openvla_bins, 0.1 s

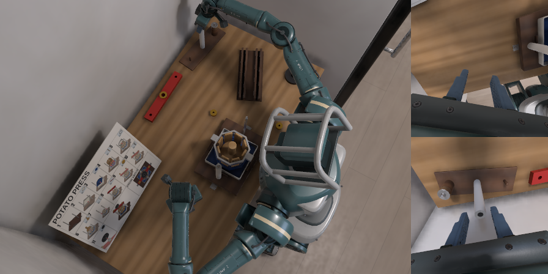R -15 -470 1699, -20 22 95, -47 83 -29, 42. L -66 237 1398, 4 34 94, 87 -47 14, 43. Base. Camera 1607, -3 -34 -94

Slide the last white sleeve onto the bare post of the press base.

128 131 135 128 128 128 97 128 128 128 128 128 128 99 128 128 128
